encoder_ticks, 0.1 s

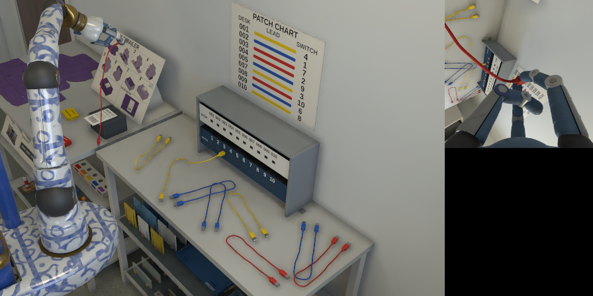R joints -66 19 -3 65 -47 75 69, 458 405 479, 79 -4 -62, 62 -2 79, 20, tips 0 28 100, 12 4 143, -12 3 143. Torso joints 498. Base. Camera -157 -1238 1291, 43 68 -59, 85 -53 0
1295,2261,2015,2792,1510,2907,2838,20,0,28,100,12,4,143,-12,3,143,498,0,0,2048

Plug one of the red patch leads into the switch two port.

1295,2261,2015,2793,1510,2907,2838,5,0,28,100,-2,1,136,2,1,136,498,0,0,2048
